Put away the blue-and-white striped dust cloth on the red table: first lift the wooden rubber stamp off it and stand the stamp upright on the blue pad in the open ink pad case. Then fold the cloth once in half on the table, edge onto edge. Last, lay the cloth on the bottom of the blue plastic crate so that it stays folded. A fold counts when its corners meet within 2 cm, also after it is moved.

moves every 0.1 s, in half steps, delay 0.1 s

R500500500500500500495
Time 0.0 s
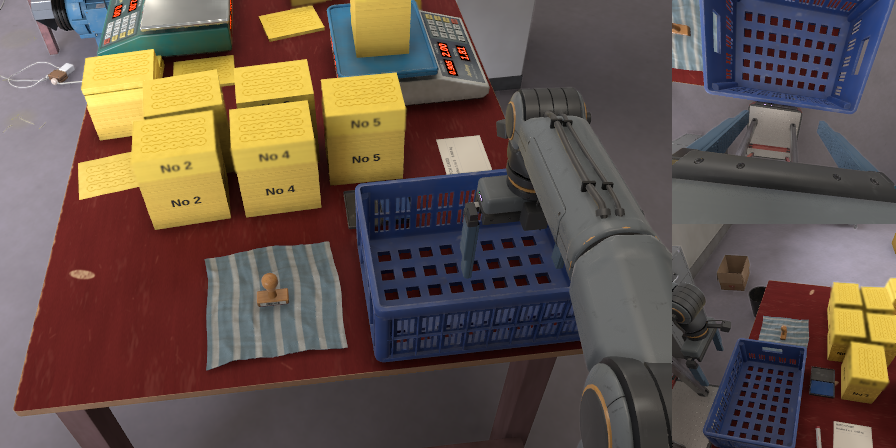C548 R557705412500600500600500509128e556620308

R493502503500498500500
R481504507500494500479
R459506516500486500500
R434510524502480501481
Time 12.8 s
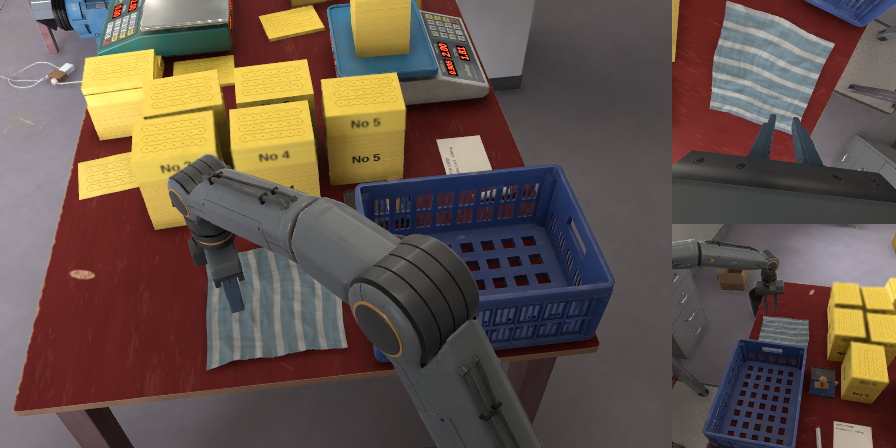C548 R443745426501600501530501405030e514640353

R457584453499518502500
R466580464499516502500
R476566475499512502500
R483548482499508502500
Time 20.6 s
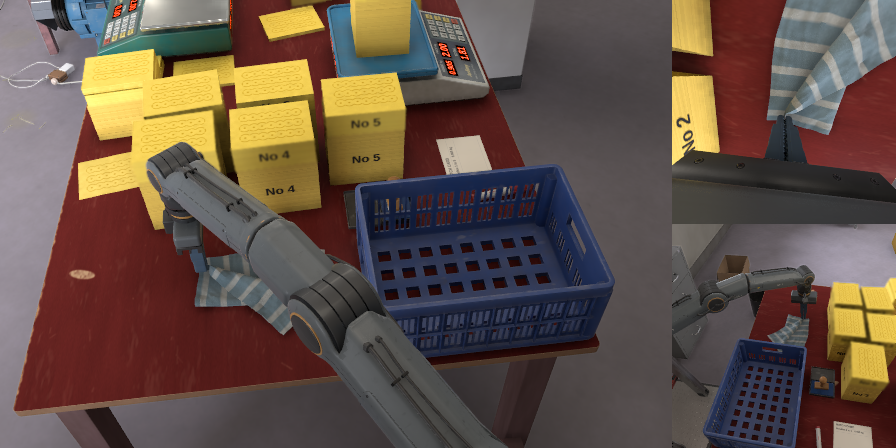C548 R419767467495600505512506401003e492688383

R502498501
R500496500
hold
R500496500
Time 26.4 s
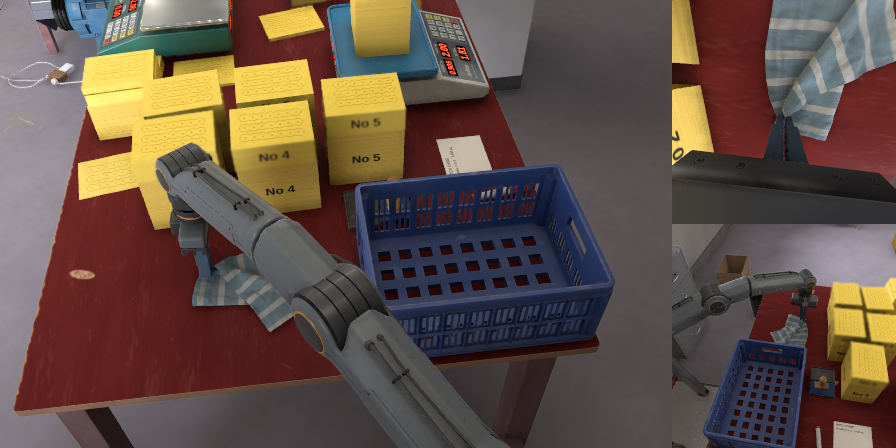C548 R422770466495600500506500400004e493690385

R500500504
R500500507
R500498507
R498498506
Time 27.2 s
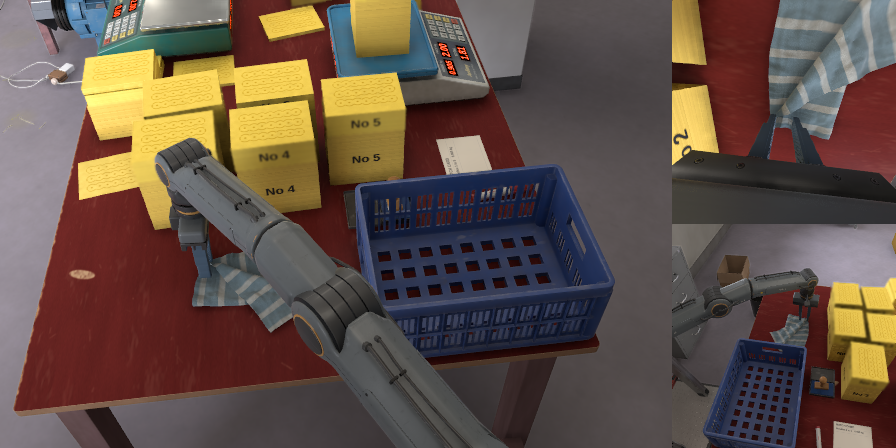C548 R421768467495600500507500400030e492694386

R519432467500458500500
R536440454501434498500
R554466446502412497500
R561486446502402497500
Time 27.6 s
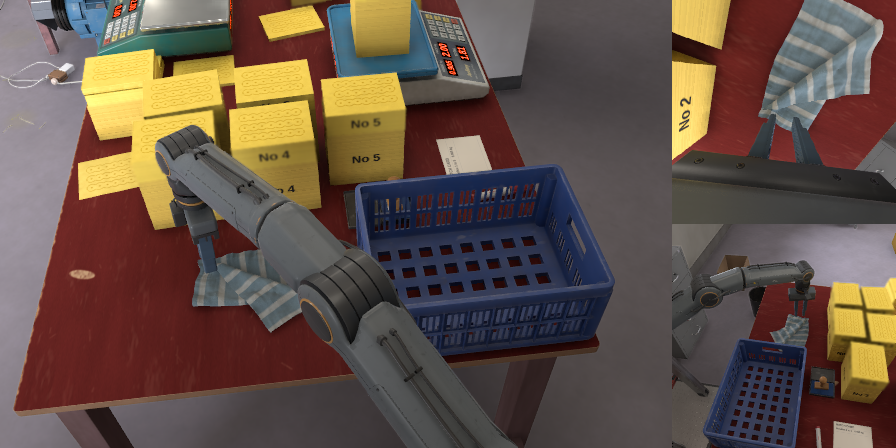C548 R427757460496600499543501410030e496678381

R559494452502400497500
R556502458502400497500
R555504462502400497500
R552508467500400496500
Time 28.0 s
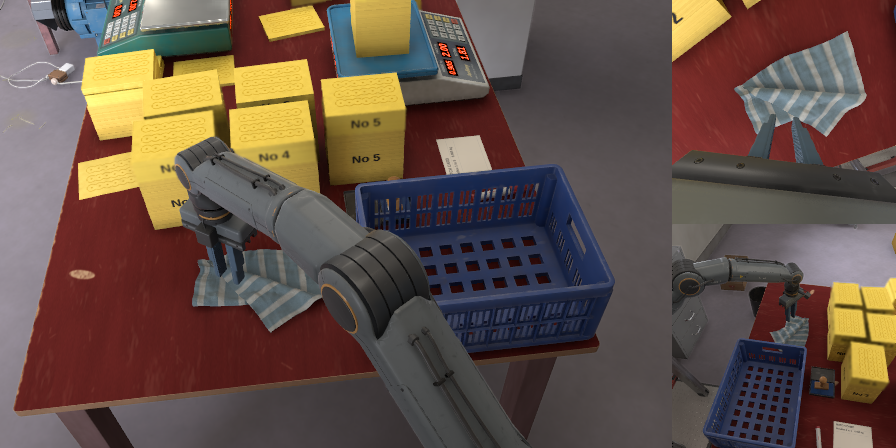C548 R439756450498600499592501461030e504660373

R550510470500400496500
R547512471502402497500
R543512473502410497500
R532508480502432497500
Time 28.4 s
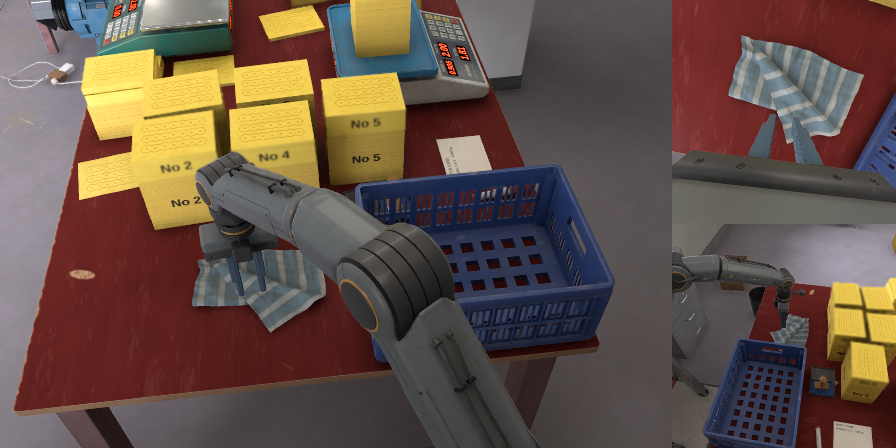C548 R449758444501600500595499530030e510651367

R519506489501456498500
R509502494499478497500
hold
R500500500500500500500
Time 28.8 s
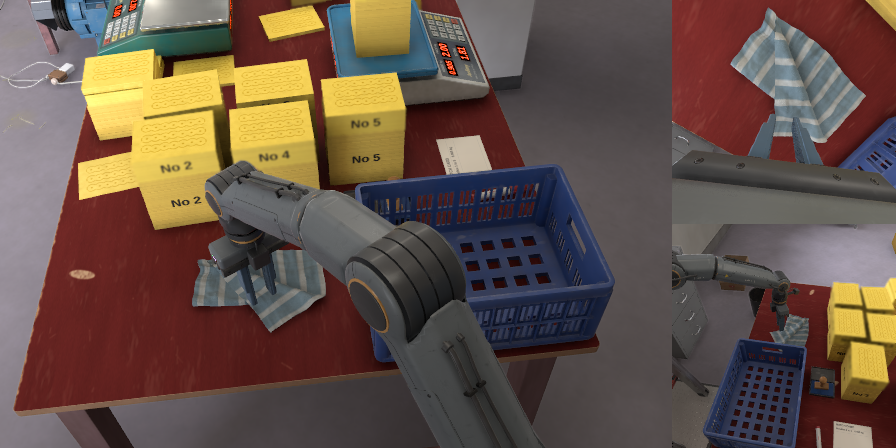C548 R453759442502600501583498555030e512647364

hold
hold
R504506493
R511514483
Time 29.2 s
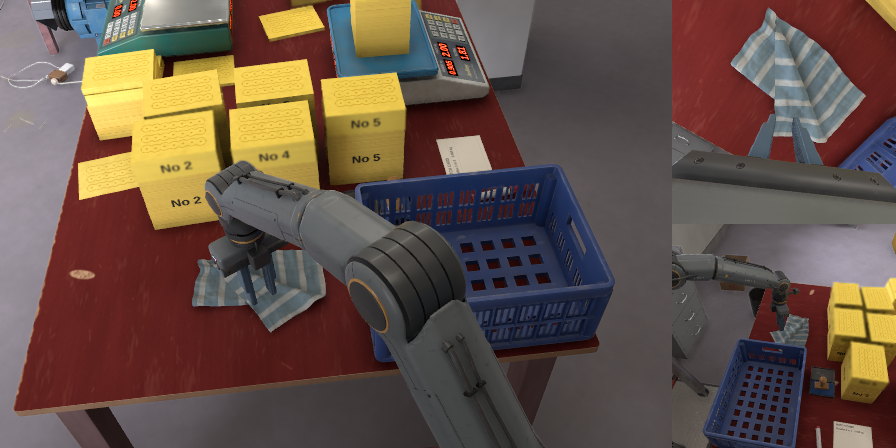C548 R453759442502600501583498555030e512647364

R522526466
R530534457500502500500
R527540462
R516540475
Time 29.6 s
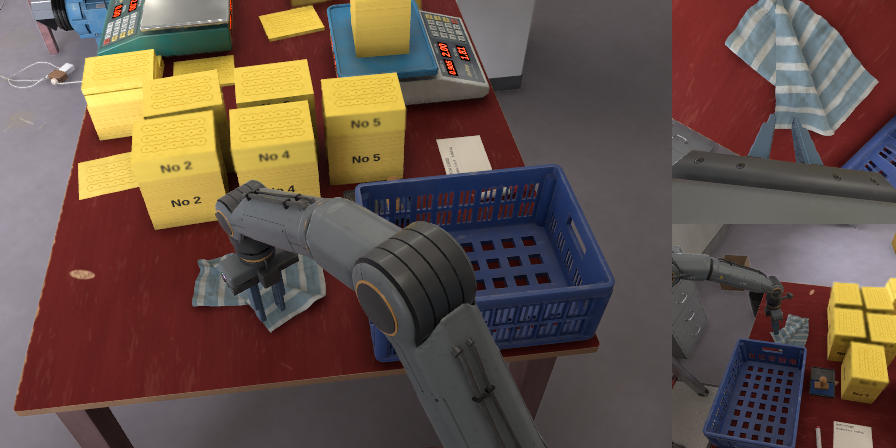C548 R458765435502600501584498554030e514644361

R508532488
R502520497500500500470
R503510502
R505506503
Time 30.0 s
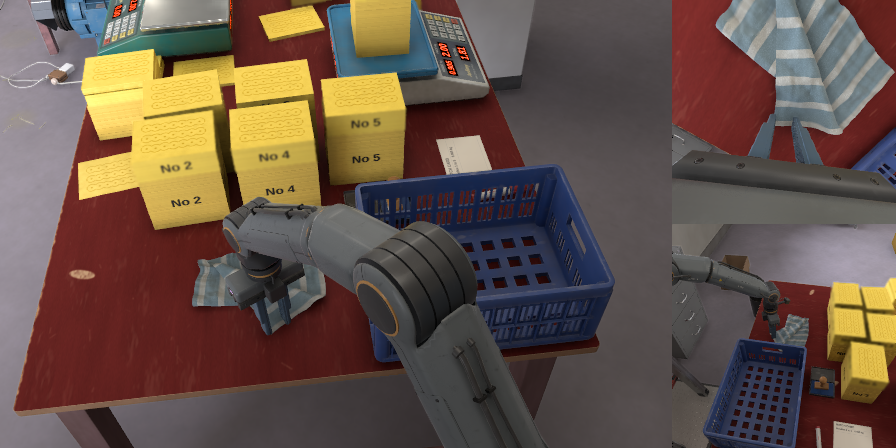C548 R459770433501600502584498554030e514644361

R507506504
R507506504
R508506505
R508504505
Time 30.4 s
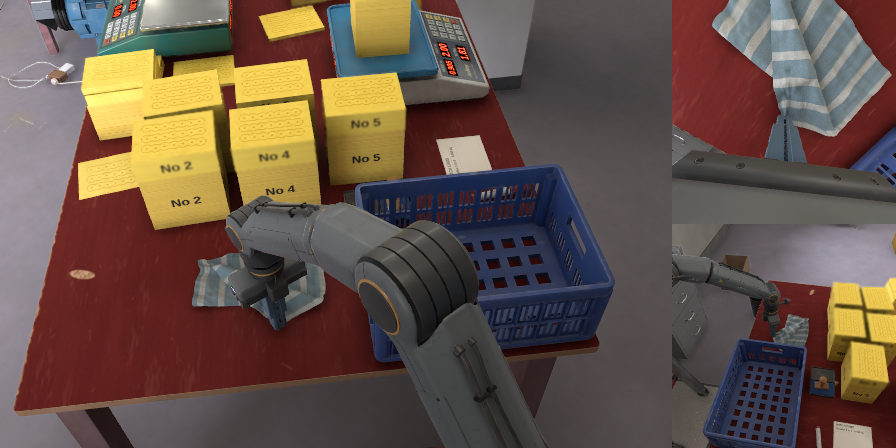C548 R460770434501600501584498554002e515644361

R509504504
R508504503
R505494503498496499500
R505480503498490499500
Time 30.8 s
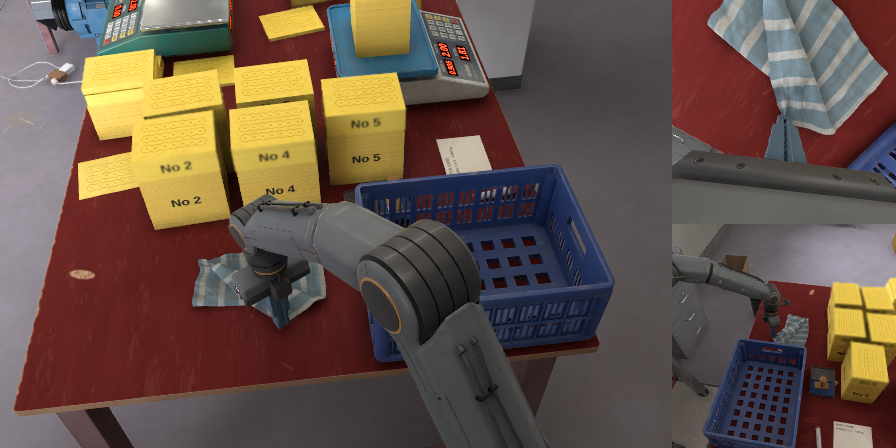C548 R462770434501600501584498555002e516644361

R508452510500480500500
R515432521500470500500
R526430545498456499500
R533438567498446496500
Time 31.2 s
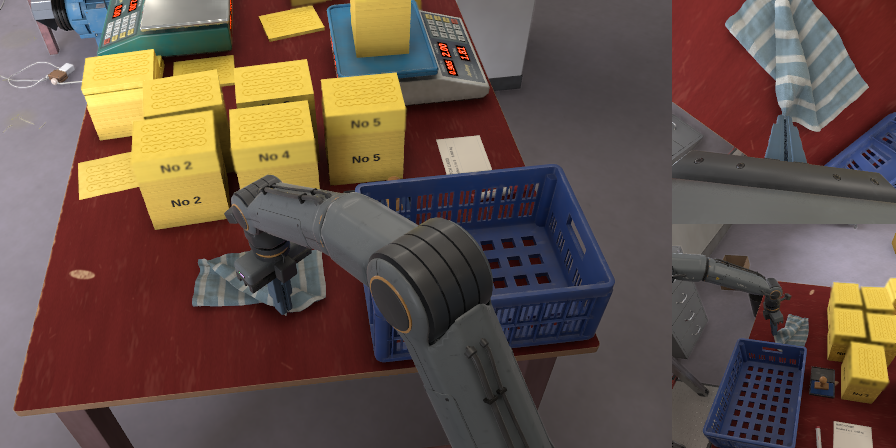C548 R464760438501600501573498568002e518641360

R540454578498440496500
R541468581498436499500
R538496577498432499500
R534522572498432499500
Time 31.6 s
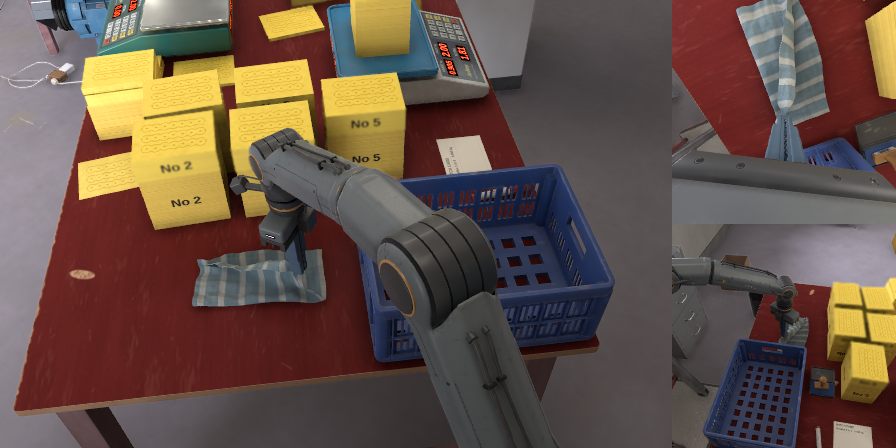C548 R472751454502600500537499593002e521645366

R529548566499436497500
R525560561500444500500
R515560547500462500500
R508550531502480501500
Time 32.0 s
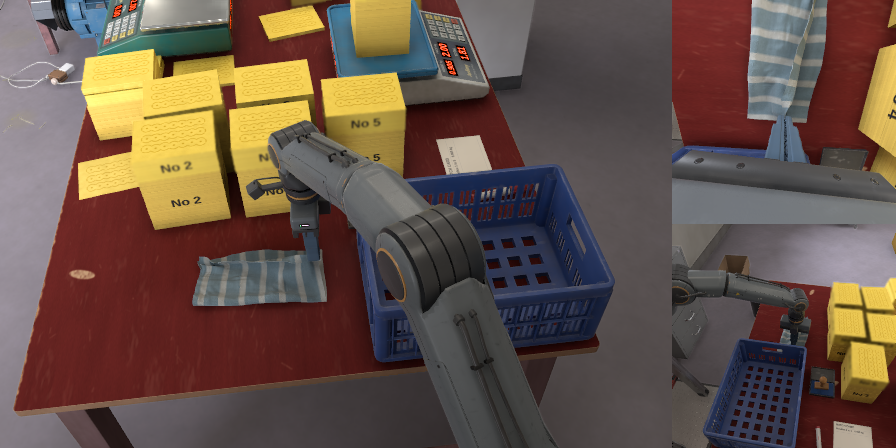C548 R478761467503600499495501600002e521654377

R501534517
R502518508503498499522
R500506504
R500498500500500500500
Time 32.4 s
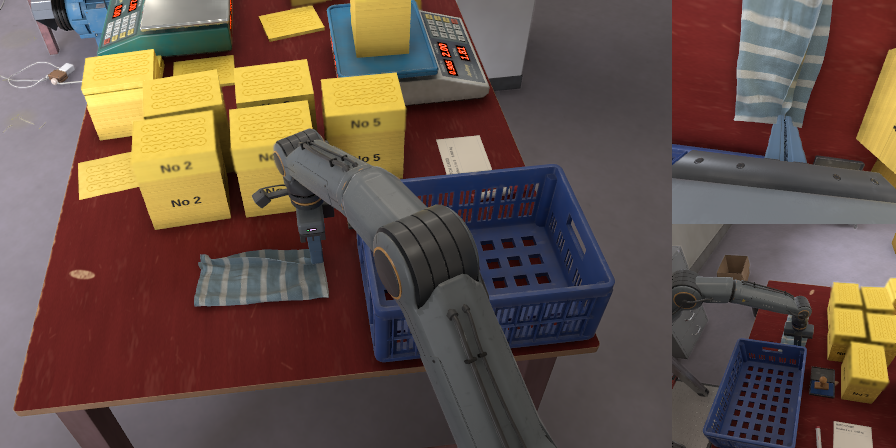C548 R478768470503600501489500599002e520658381

R500496500
hold
R500496500
R500494500
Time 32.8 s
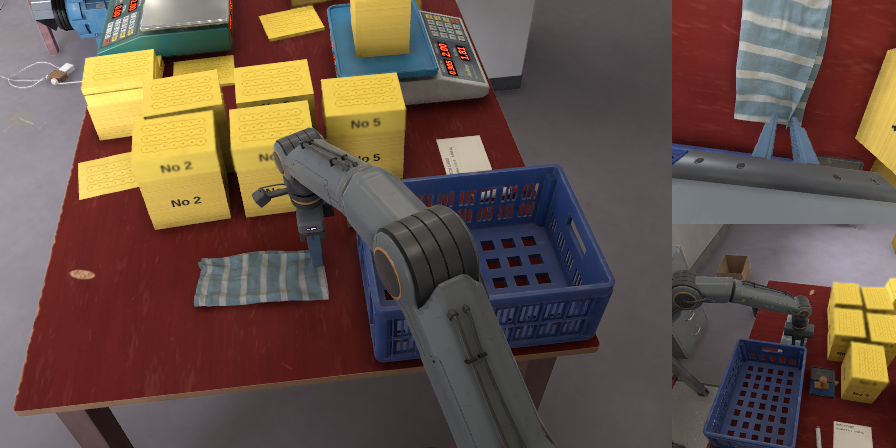C548 R478767470503600500490500599024e520658382

R498486499
R494478494500500500503
R486468484
R479466477500500500506
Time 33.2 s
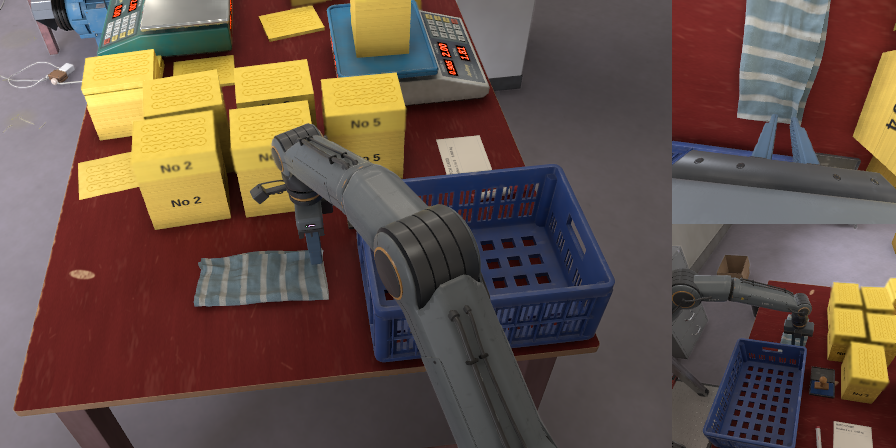C548 R477764470503600500490500599024e520657381

R479476474
R482490479
R490498489
hold
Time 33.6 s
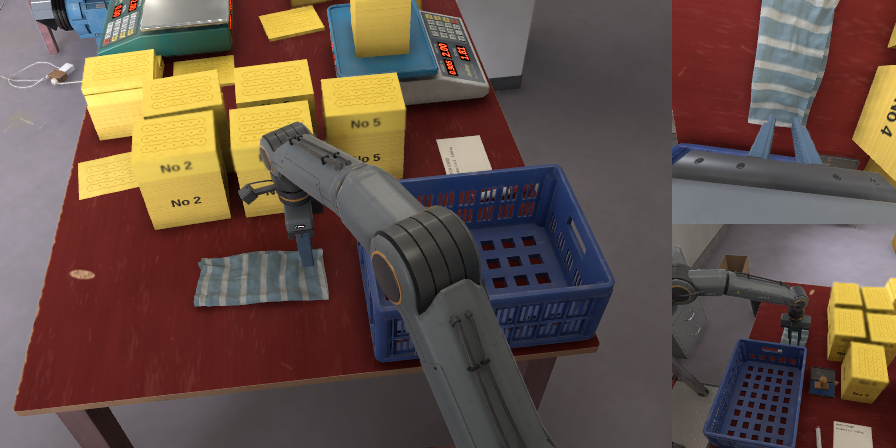C548 R473760465503600501489500599030e519654377

hold
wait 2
R506504494500500500493
R512512489503500499482
R520524484504500500500
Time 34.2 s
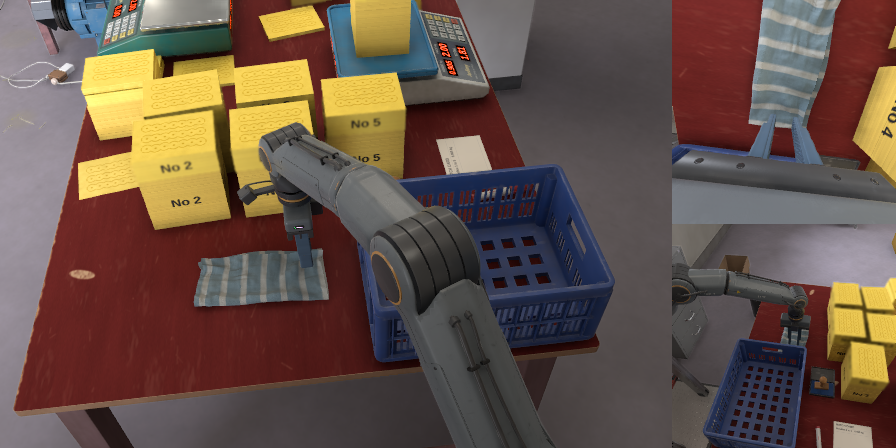C548 R474760465503600500490500599030e519654377

R521534485504500500500
R515540491
R507538497
R502528501
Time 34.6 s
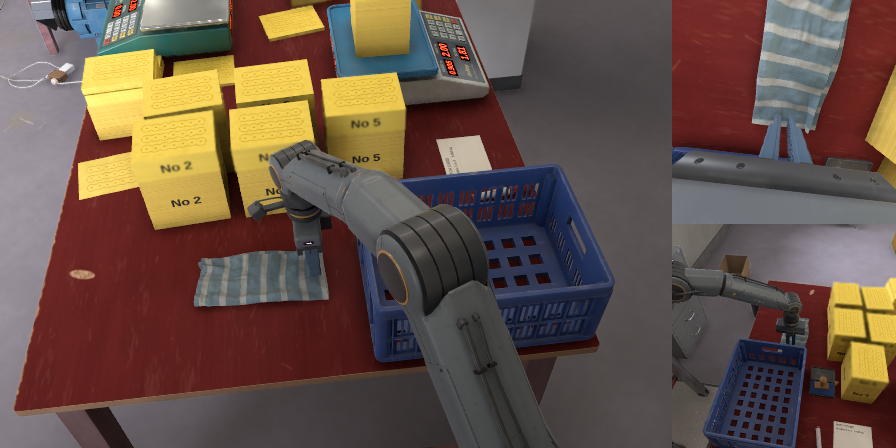C548 R477766462503600503490497599012e521651375

R500516500500500500512
R498506506
R500502512502500501525
R500502514
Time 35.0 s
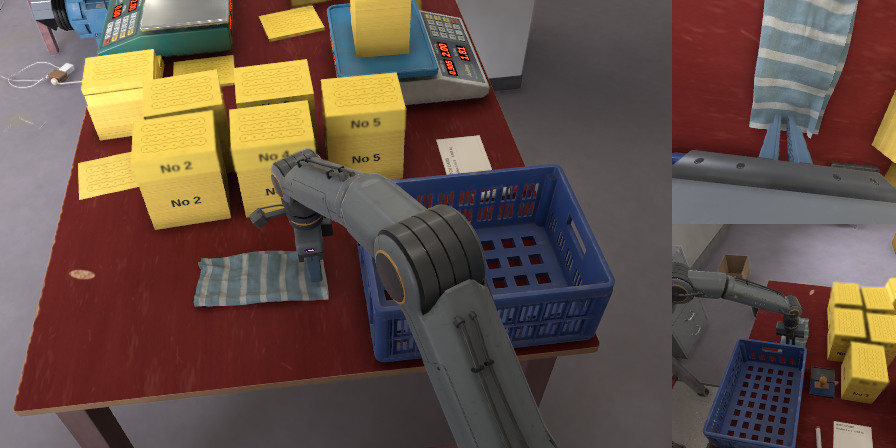C548 R477770462503600503490497599012e520653376

R500502514500500500537
R497502515
R497504515500500500512
R499502513
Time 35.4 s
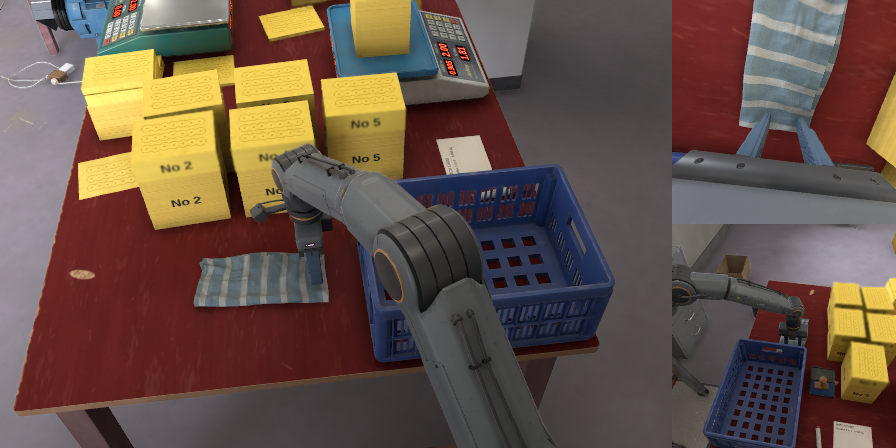C548 R477770465503600503490497599049e520655378

R499502513500500500500
R499502509496500500500
R498502506489500498490
R499502509489500498490
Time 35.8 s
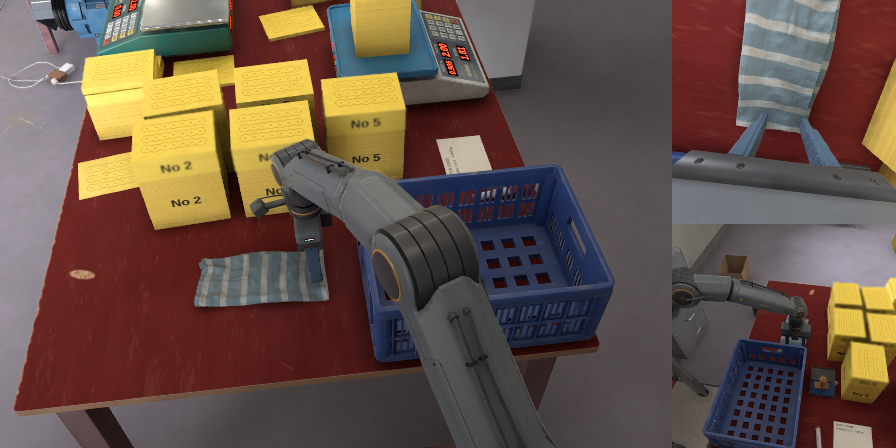C548 R477770468503600501490499599061e519657380

R499500513491500499490
R499502516
R498504518
R500506512504500500479
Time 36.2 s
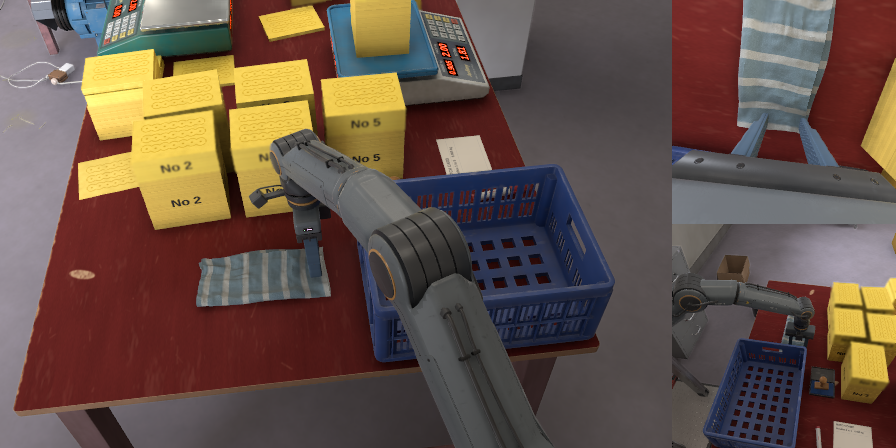C548 R477770470504600495490505599051e518663384

R500506504509500501460
R500506496507500500470
R502504494
R502504494
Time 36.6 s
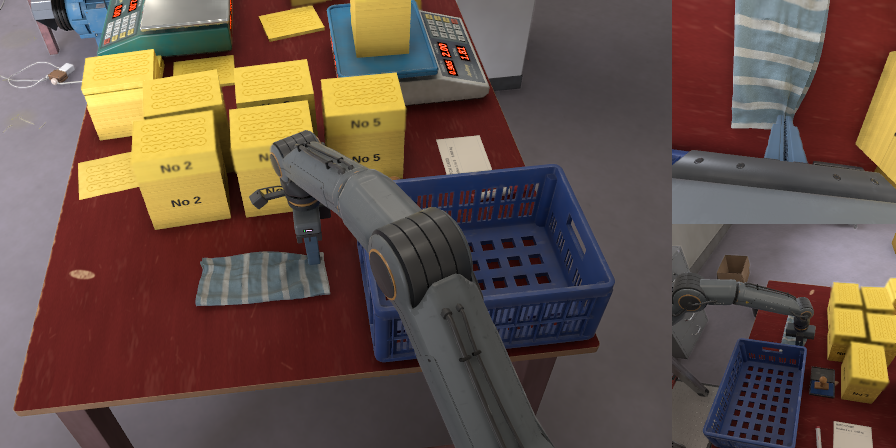C548 R476770472503600500490500599002e518661383

R501504491500500500500
R500504493
R500504493
R500504493
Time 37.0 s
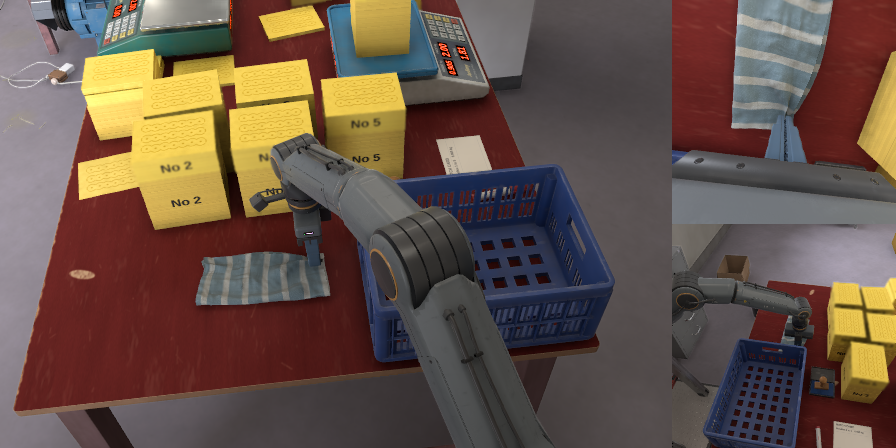C548 R477770471503600501490500599002e519660382

R501504491
hold
hold
hold
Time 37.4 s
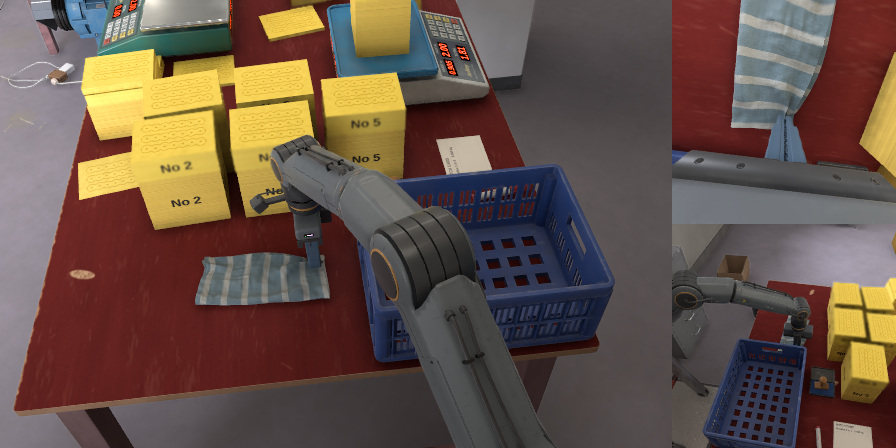C548 R477770470503600501490500599002e519659382

R498504499500500500528
R499504502
R498502503
R498500506
R498500506
R500498507
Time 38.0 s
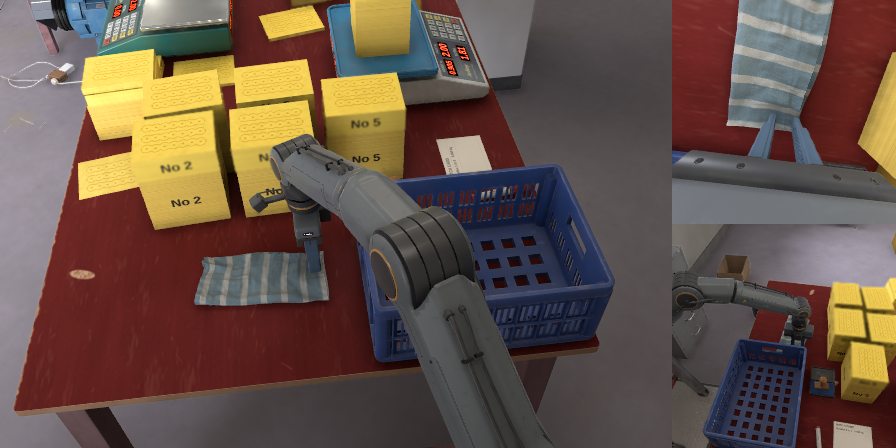C548 R477770470503600501490500599030e519660382

R498496506
R495486504500502500500
R487472501500508500500
R467452496499522502503
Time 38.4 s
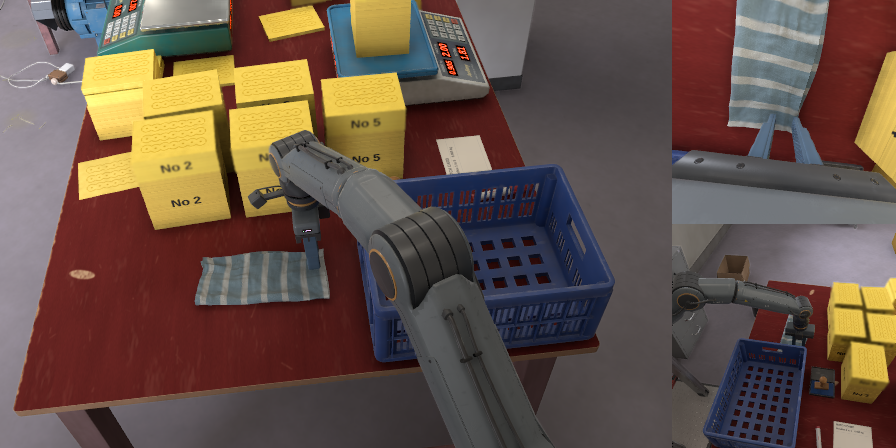C548 R476768471503600500491500600030e519660383

R444446490501540503506
R417458485503566502500
R403482485502584504508
R398500489502594504500
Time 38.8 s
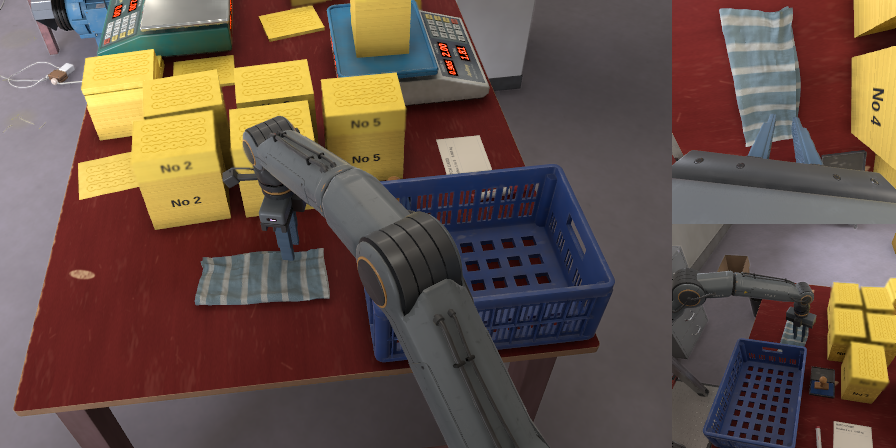C548 R463759469502600501527499596032e515661381

R405506496502596504500
R409510501502596504500
R416512505501594506500
R423514505504588505500
